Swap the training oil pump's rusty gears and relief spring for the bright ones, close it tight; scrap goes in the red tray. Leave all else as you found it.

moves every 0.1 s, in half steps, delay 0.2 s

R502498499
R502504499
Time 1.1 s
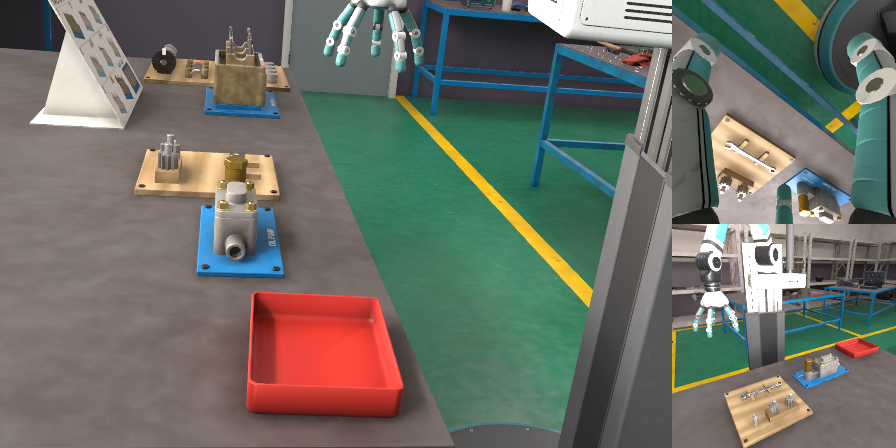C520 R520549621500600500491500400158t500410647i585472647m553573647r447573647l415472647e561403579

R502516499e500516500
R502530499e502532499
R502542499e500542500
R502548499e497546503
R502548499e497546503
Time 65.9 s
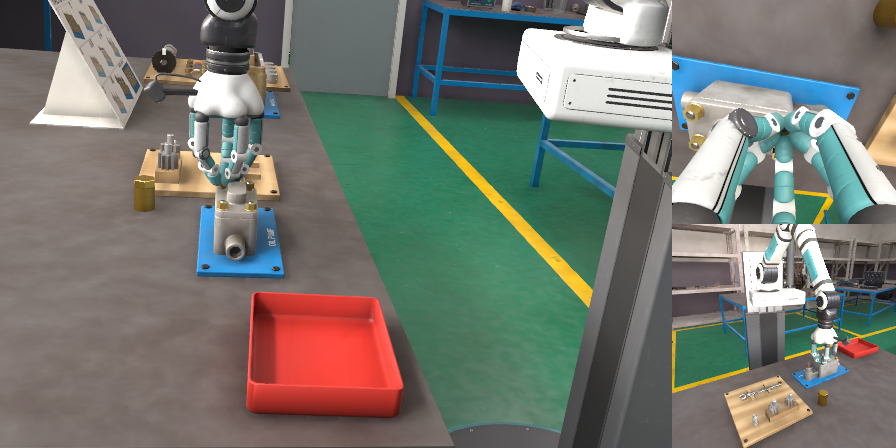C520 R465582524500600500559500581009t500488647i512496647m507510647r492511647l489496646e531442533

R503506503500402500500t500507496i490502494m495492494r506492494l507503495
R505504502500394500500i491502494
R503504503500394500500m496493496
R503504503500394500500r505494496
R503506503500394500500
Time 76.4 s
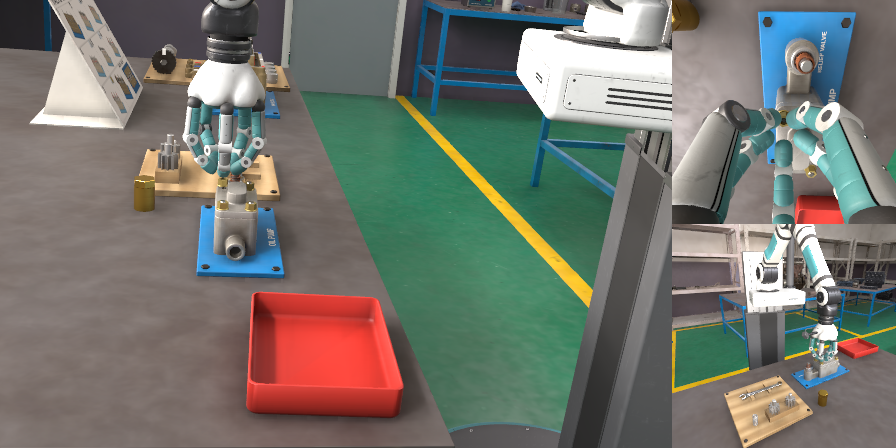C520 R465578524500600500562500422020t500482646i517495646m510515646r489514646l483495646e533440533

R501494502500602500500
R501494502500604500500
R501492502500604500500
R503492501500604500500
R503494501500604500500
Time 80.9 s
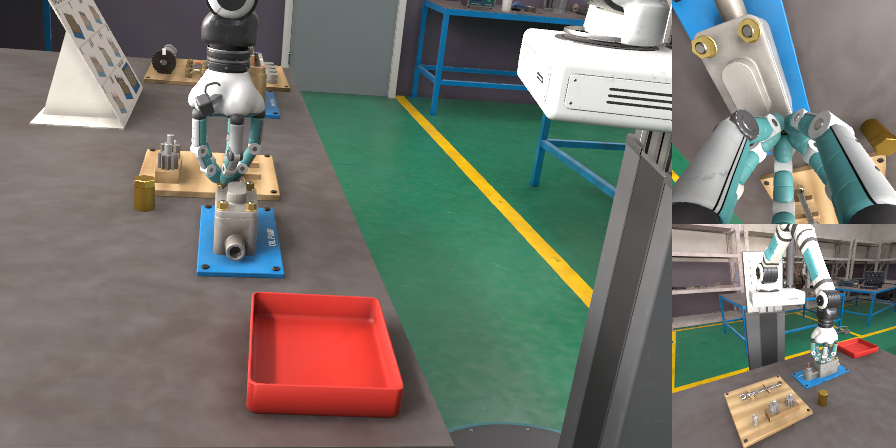C520 R465581524500600500447500585007t500489648i511497647m506510647r492509646l489496648e532442533

R501504502500396500500m495492495r505494496l511504491
R501506502500396500500r504496497
R501504502500396500500m495494496
R501504502500396500500l511505493
R501504502500396500500r505496497
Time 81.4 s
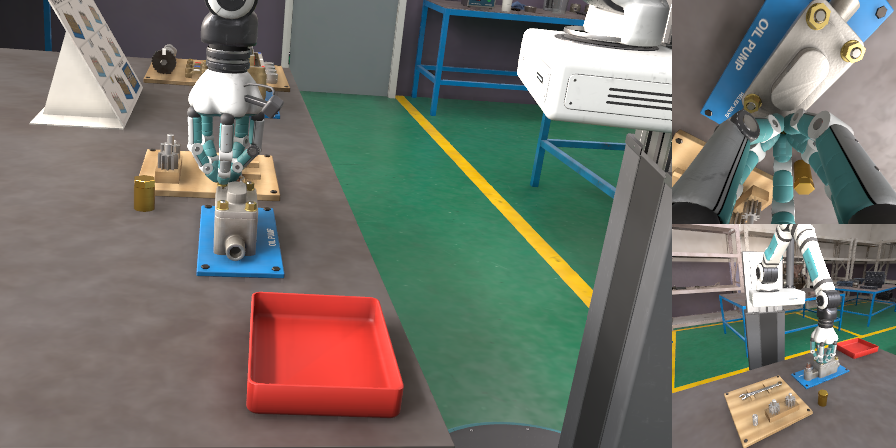C520 R465581524500600500400500504005t500489647i510497646m506508646r493507645l489495648e532442533

R500504500500396500500
R500504500500396500500
R502504499500408500500
R502504499498446501500
hold
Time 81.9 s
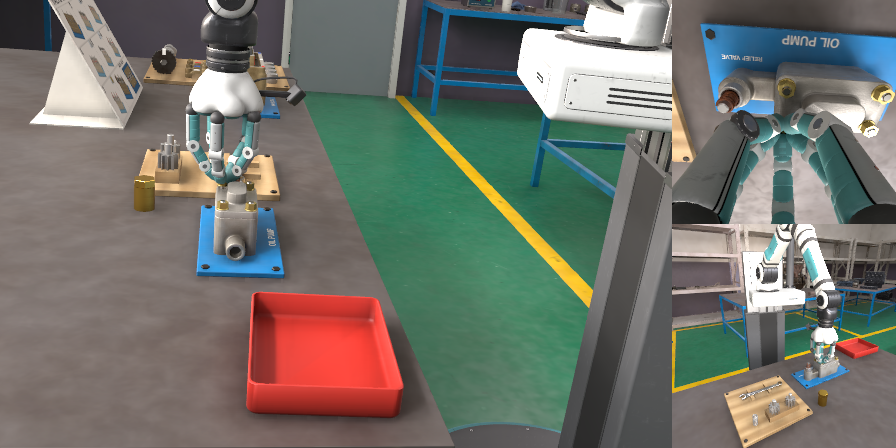C520 R465581524500600500439500421005t500489647i510497646m506508646r493507645l490495647e532442532

hold
R502492499t500505497i494502496m496496497r504497497l509505494
R500482500500506500500t500502499i497501499m498498499r502498499l504502498
R503484501500542500500t500499500i501500500m501501500r499501500l499499500
R503492503500582500500t500495500i504498500m503503500r497505501l496499500
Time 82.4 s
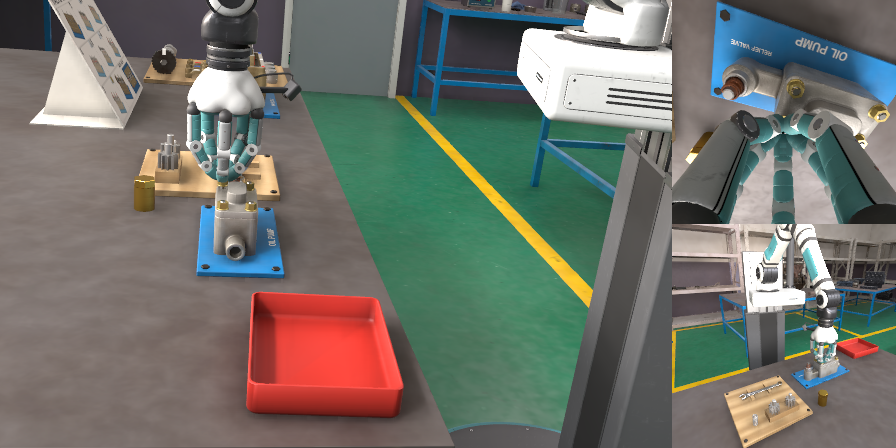C520 R465580524500600500451500413004t500490647i510497646m505509646r493508645l490496647e532441533

R503498503500600500500t500495500i505498500m503504500r497505501l496499500
R502498504500602500500m503503500r498504501l497500499
R501498502500604500500
R503498501498604501500r500501500
R503498501498602501500
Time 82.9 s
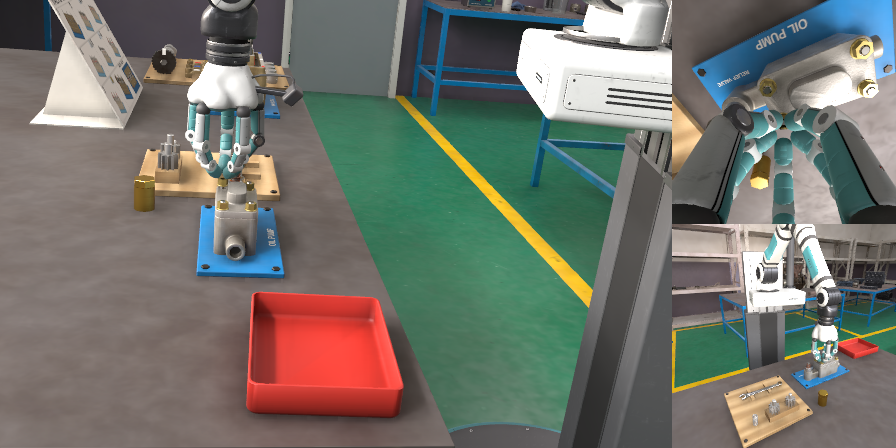C520 R465579524500600500404500474015t500484647i515495646m509512647r490512646l486495647e533440533

R503498503500602500500
R503500503500604500500
R503500501500604500500
R503498501500604500500
R501498502500602500500
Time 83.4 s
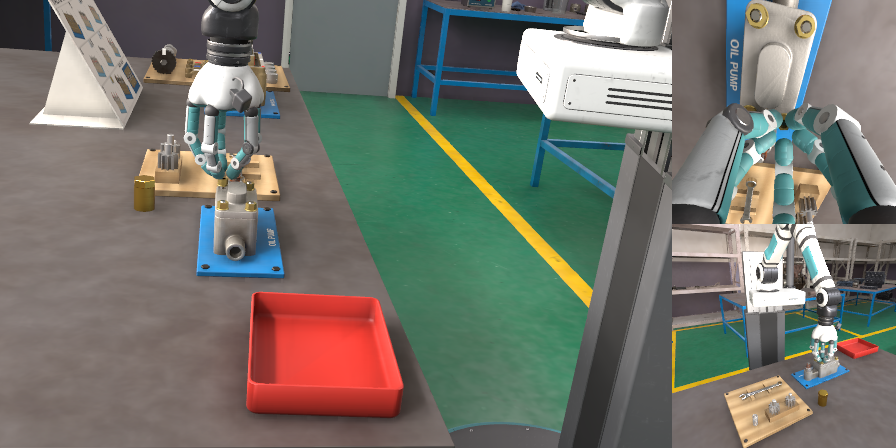C520 R466579524500600500424500565016t500484647i515495647m509513647r490513646l485495647e533440533

R503498501500602500500
R503498501500604500500
R503498501501588502500
R503498501499548503500
R503498501
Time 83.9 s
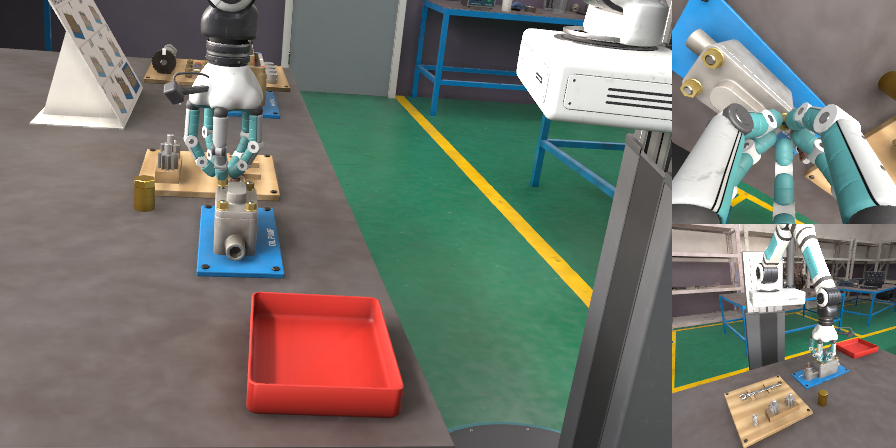C520 R466579524500600500510500599016t500484647i515495647m509513647r490513646l485495647e533440533

hold
hold
R501510502t500504499i497501500m498498500r501498500l503501500
R501518502t500506499i495502500m497496500r503496500l505501500
R502512504500498500500
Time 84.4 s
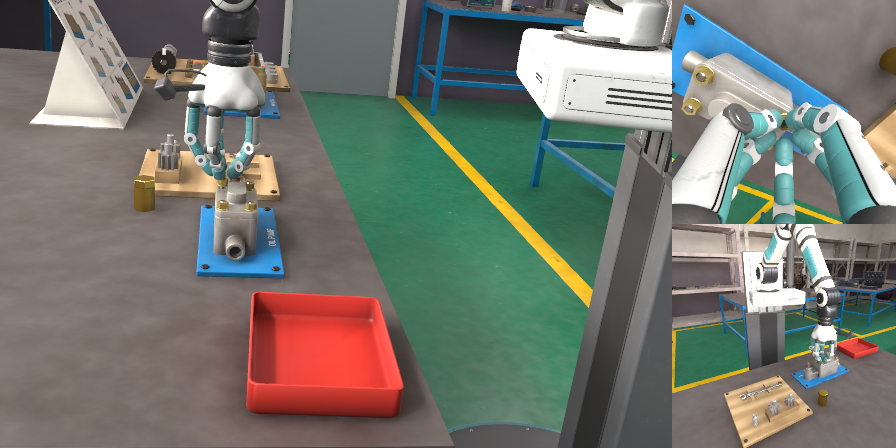C520 R465579524499600500523500597016t500484647i515495647m509513647r490513646l485495647e533440533

R503502501500488500500t500505500i495502500m497495500r503496500l504501500
R503500501500452500500t500501499i498501499m499498499r501499499l501500499
R501502502500414500500t500506497i491503495m495492495r505493495l508503495
R502502504500398500500t500505496i491502494
R503502503500394500500
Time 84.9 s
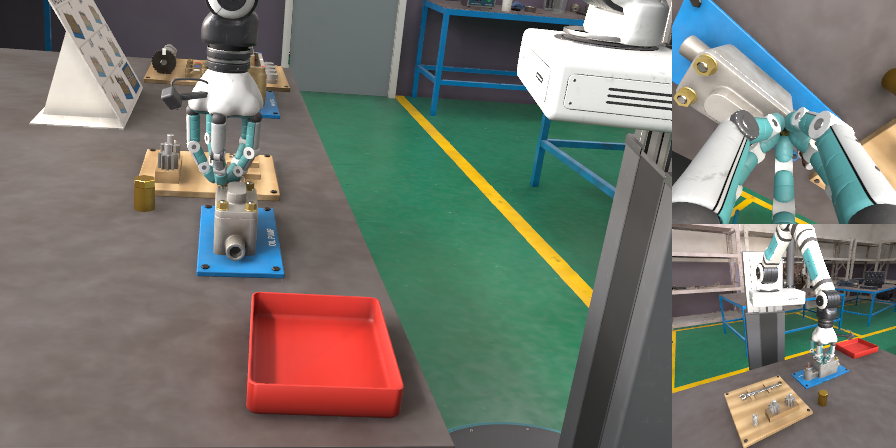C520 R465581524500600500507500600009t500488647i512497648m507511648r492511648l488496647e532441533

R503502501500392500500i493501496
R503502501500392500500
R503502501500394500500i494502497
R503504501500394500500
R503504501500392500500
